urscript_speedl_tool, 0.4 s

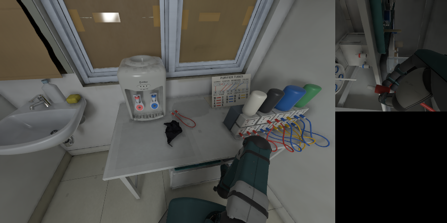R 467 904 336, 74 64 21, -5 -25 97, 9, tips 15 32 124, 21 57 126, 4 55 126. Base. Camera 1397, 0 66 75, 100 0 0

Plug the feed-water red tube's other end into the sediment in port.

speedl(in_tool([-0.033, -0.031, -0.047, 0.38, 0.38, -0.13]), a=5)
rq_move(255)
set_thumb([0.004, 0.022, -0.008])
set_index([-0.001, -0.012, -0.005])
set_middle([0.002, -0.008, -0.004])
set_base([0.000, 0.000, 0.000])
